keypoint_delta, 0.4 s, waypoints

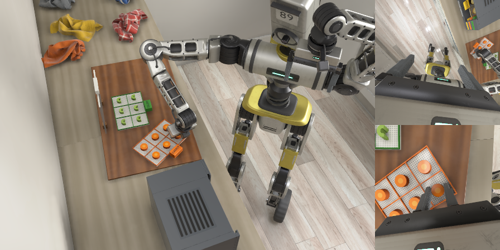R -49 1296 1001, -20 91 36, 87 -1 50, 31. L 337 766 775, 0 100 0, -93 0 38, 110. Base. Camera 1330, 0 78 63, 100 0 0

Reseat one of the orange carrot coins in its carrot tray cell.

R497472502504501502496501498 L500500500 B500500500
